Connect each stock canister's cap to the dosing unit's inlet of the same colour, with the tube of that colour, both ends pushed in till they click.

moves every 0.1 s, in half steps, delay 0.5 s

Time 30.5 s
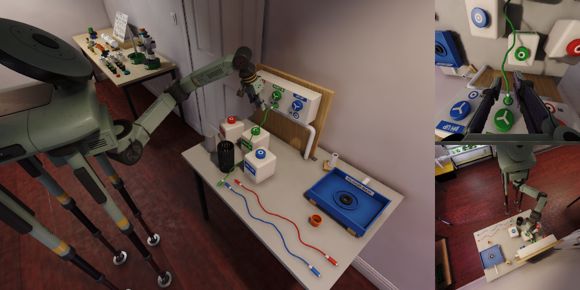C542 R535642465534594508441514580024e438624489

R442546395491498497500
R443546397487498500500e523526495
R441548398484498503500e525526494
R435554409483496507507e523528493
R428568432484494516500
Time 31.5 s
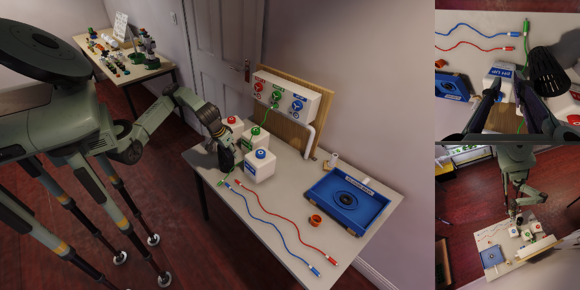C542 R498674417532595506437516576033e437633491

R493552502
R498540499
R500526500
R502514501
hold
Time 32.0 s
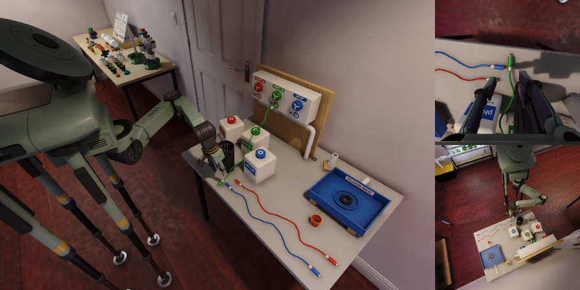C542 R488693418519598505434509574047e434643494

hold
hold
hold
hold
hold
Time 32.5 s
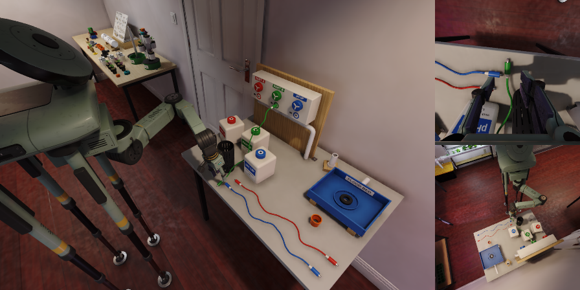C542 R488699418519598506434508574051e434646494

hold
R502506501502498513494
R506512500505496529484e544498475
R509516499508496539500e561488461
R509520497510498541500e563462456
R507526498508498528500e542468470
R504530501
R501526503
R500518500500500500466
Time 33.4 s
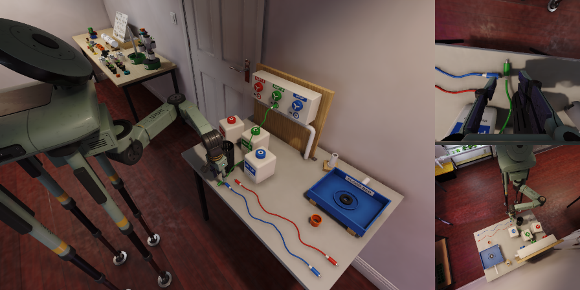C542 R489701418501600509432494573035e442645490

hold
hold
R496516505
hold
hold
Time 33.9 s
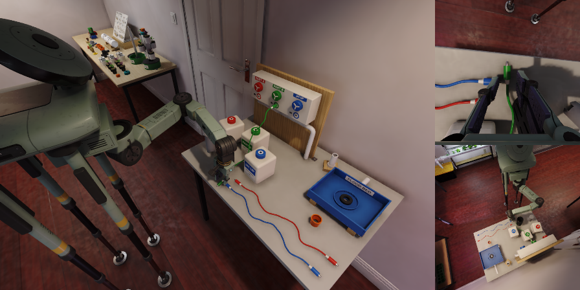C542 R490706417490599512433484572034e448642486

hold
hold
hold
hold
R496488499501494498500
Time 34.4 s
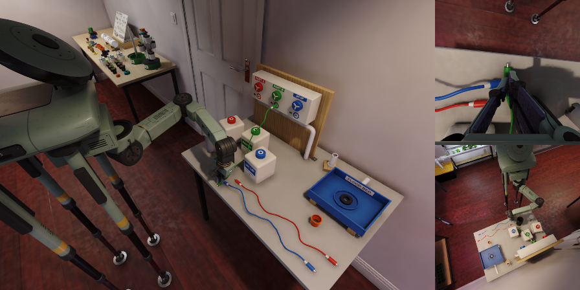C542 R490708418489599512433483572000e447642486

R497472497503484497500
R500474494506458494500
R505486491509434490500
R515484492510424489500
R523472493511422487513
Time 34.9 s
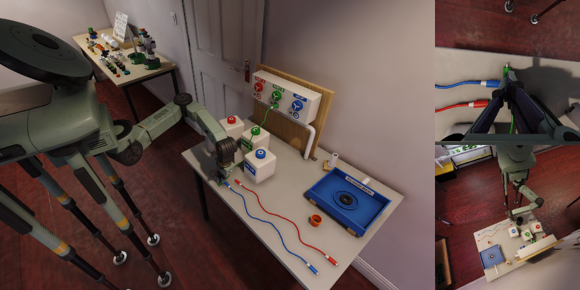C542 R490707418488599513432483571000e448642486

R525468489511420487500
R522472484510420489525
R519474481510420489500
R515476480512422489525e521476475
R512490483509434490500e517486480
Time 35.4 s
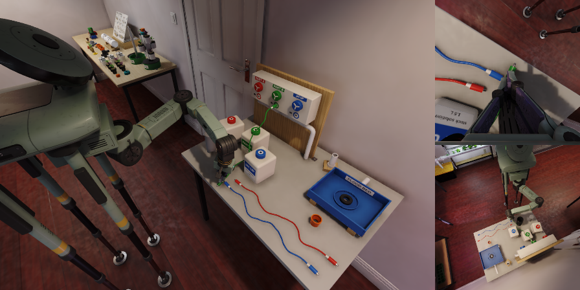C542 R493701416490598515404487523000e450635483

R510510489506448494520e516500484
R506526496503470497500
R503534499503490499500
R500528500
R500518500
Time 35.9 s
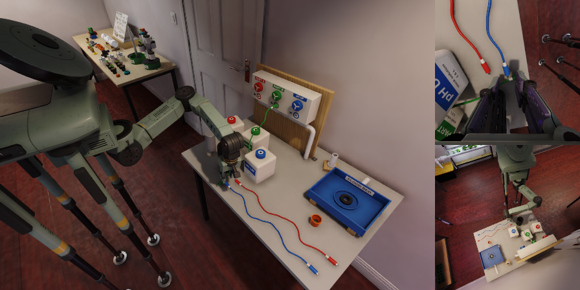C542 R497694411489598517411498454039e455629477

hold
hold
hold
hold
hold
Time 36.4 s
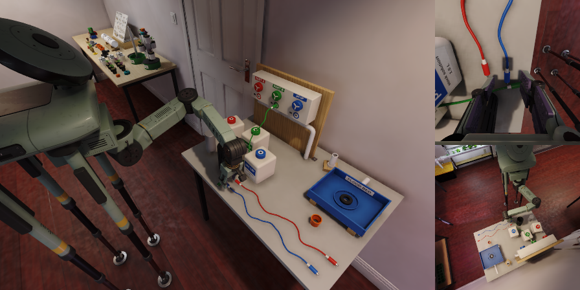C542 R498701410488598517418500443051e457631476

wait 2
R500516500500500500487
R502530501498500499484
R502534501
R500530500500502500500
R500522500
R500516500
R500508500
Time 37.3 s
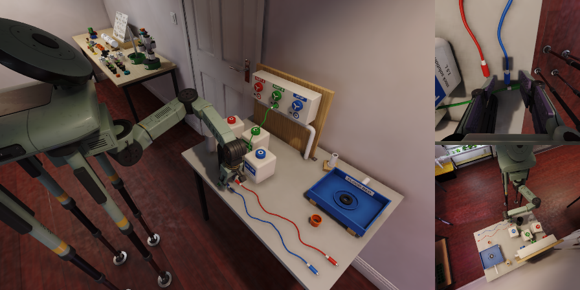C542 R498703410488598517418500443049e457633476

hold
R500502500500500500465
hold
hold
hold
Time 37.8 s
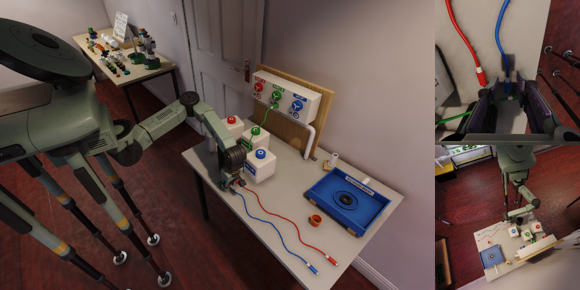C542 R498709411488598517417500444035e458636476

hold
hold
hold
hold
hold
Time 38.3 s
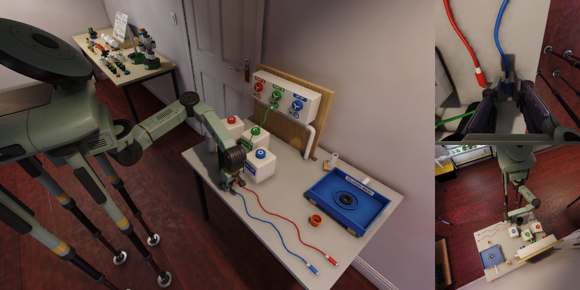C542 R498710411488598517417500444015e458636476

hold
hold
hold
R500478500
R502452501501500498500
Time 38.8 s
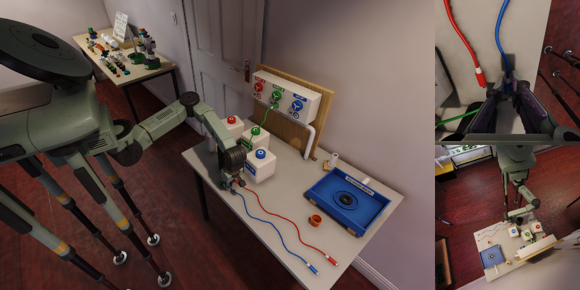C542 R498710411488598517417500444014e458636476

R511424504499510491500
R523406508499520483500
R538400513500532475500
R549404516502542467500
R557404519504550463500
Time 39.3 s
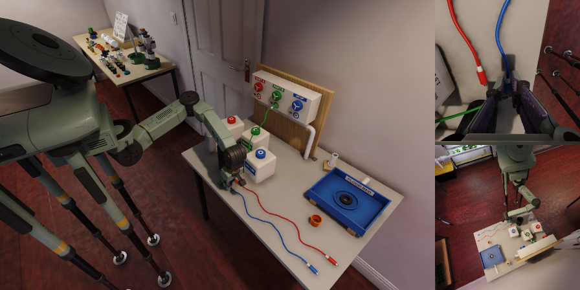C542 R498705411489598517417500444013e457633476

R558404521507552466500
R561402524509552473500
R562406529511550480500
R568410535510550489500e487494506
R575414542510552495500
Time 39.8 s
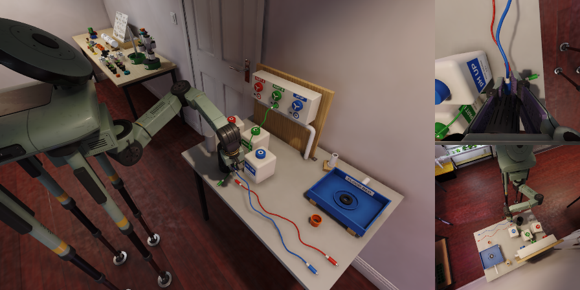C542 R510677415522596516406525477013e449621480

R580426545509554497500
R586436552509556497500
R588456559508554496500
R590472565507552498500
R593486571508554503500
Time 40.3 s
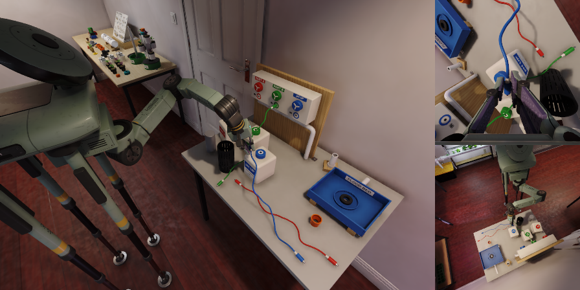C542 R526655422538592510409536518013e443617482

R589496569508550503500
R577508559506538502500
R562514548504524501500
R546516534
R532516523503502499500
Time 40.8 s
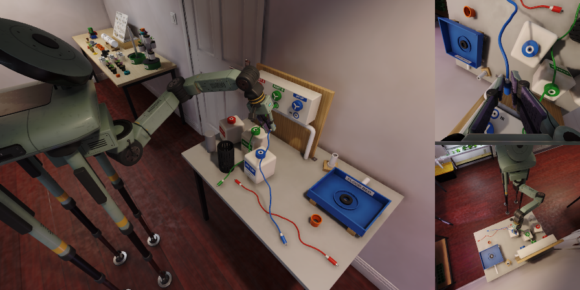C542 R552643440539592494432533566013e450620479

R520512515
R511508510
R505504504500500500500
hold
hold
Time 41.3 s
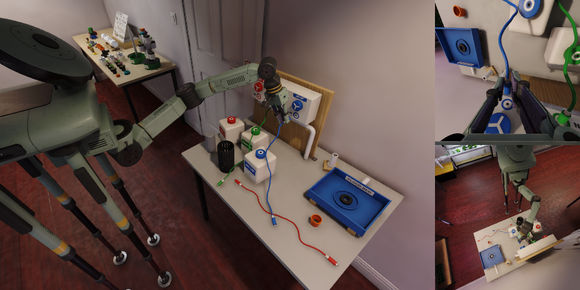C542 R565646450537592490443531576013e459622470

hold
R500500500
hold
hold
R502500501
R505498504
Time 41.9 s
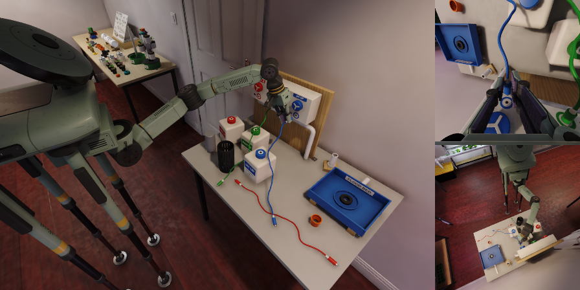C542 R567647451537592490443531576013e460623469

R508498507
R508498507
R508498507
R508498507500502500500
R509498505
R509498505
R508498507
R508500507
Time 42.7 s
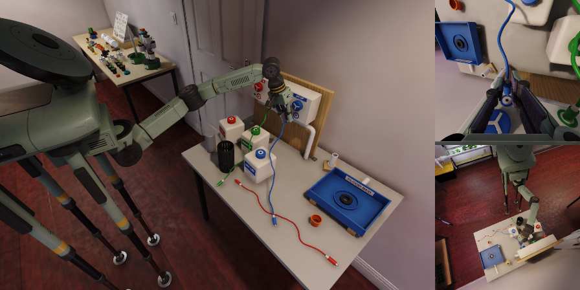C542 R568647453537592490443531576013e462622467

R510500508
R510500508
R508500507503500499500
R510500508
R513500511503498497500
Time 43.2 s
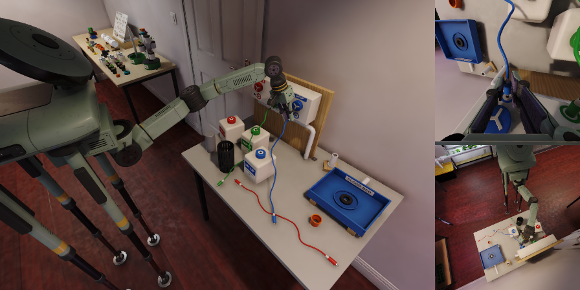C542 R571647454537592489444531576013e464622464

R517500512502498494500
R518502514
R520502515504498493500
R522502516
R524502516504498493500
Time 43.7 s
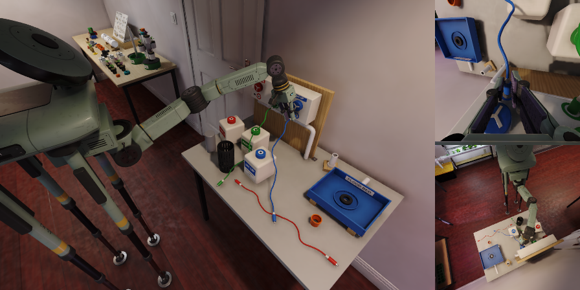C542 R572647455536593490443530577013e466622461

R504504501500500500500
hold
hold
hold
hold
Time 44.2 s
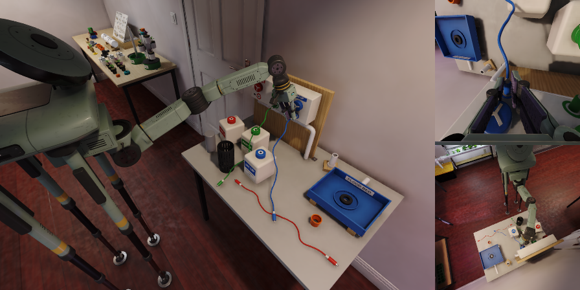C542 R573646456535593490443530576013e467621458

hold
R502502501500500500500
hold
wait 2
R500500500
hold
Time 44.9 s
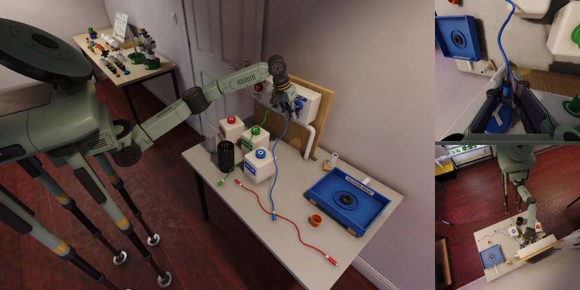C542 R573647456535593490443530576013e467621459

hold
hold
hold
R500500500500500500510
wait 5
R496492499
R490474499
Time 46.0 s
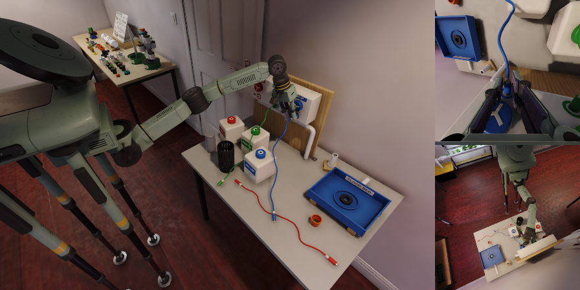C542 R573647456535593490443530576024e467621459

R480458489498490499500
R469454473491472501500
R468470456482452503500
R475496441475434505500
R483520436471424505500
R488528435470422503500
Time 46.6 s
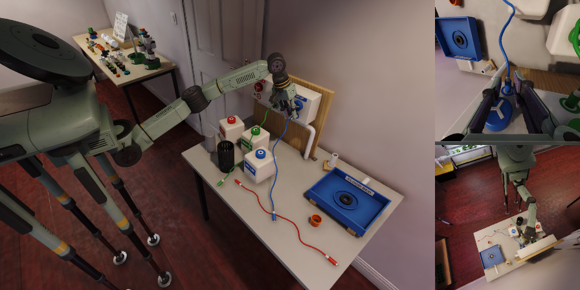C542 R571642455536593491441530575024e465619460

R487528437470420501500
R485528436468420500500
R487530439466420501500
R488536439466420501500
R490538442467422504500
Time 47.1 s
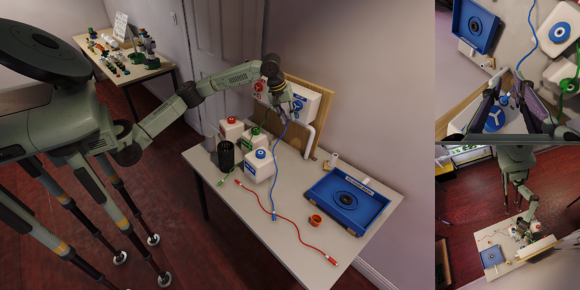C542 R565641440538592493411539523024e460618467

R490542442465422503500
R489546444465422503500
R486550447466422506500e513520492
R485554444466420506500e516522489
R483554444466420506500
